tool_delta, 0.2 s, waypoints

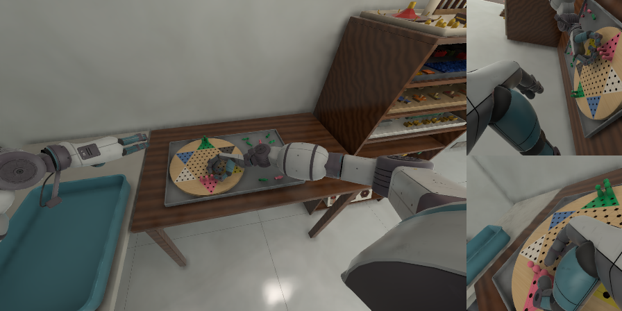R -98 638 476, -67 42 -61, -65 5 75, 9, tips 24 38 133, 26 79 135, 8 54 92. L -373 418 422, -10 66 75, -92 22 -32, 119, tips 21 14 152, 30 -130 154, 6 -130 154. Base. Camera 684, 0 72 69, 100 0 0

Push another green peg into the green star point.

R503500495500500500501t500499500i500500500m501500501 Lt500500500i500500500m500500500 B500500500
